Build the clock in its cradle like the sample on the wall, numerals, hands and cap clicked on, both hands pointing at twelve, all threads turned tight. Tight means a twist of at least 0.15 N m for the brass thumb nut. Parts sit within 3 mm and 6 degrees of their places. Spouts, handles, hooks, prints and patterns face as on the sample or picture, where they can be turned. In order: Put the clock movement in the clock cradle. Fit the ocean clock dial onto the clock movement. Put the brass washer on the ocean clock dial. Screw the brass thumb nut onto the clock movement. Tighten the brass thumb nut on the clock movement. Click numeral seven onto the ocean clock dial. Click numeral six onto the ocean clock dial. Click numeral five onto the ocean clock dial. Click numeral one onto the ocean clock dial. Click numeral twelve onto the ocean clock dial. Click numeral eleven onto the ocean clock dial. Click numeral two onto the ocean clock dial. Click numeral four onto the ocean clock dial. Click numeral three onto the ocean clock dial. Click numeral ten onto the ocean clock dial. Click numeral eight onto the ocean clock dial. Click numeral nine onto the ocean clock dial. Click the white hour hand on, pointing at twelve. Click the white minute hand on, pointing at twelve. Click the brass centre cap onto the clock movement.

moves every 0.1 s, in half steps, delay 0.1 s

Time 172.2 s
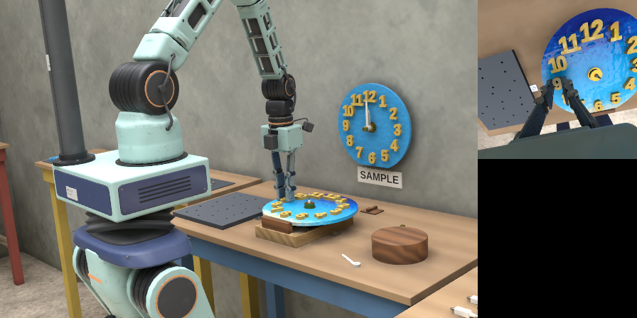C511 R523605654500600501566501424019e496460619

hold
hold
hold
R500492500
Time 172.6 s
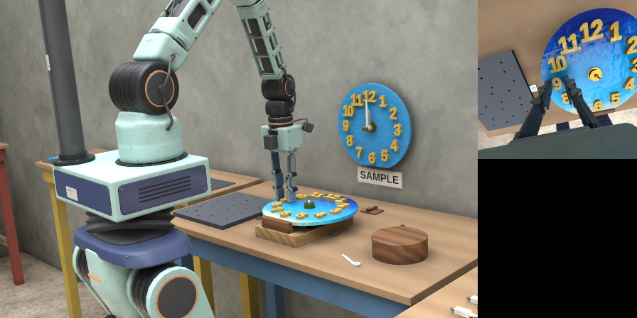C511 R523605654500600500566500425029e496460619

R500478500500502500500
R506470508500514500500
R519474520500536500500
R532484532500554500500
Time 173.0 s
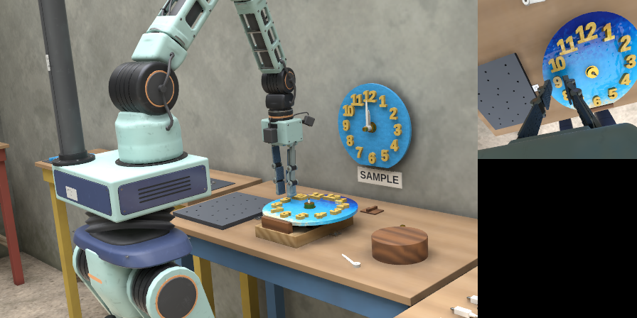C511 R524601655501600500559500419029e494458618

R537492538500566500500
R540498543500570500500e502524530
R540500543500572500500e503528532
R540500541500570500500e499528533
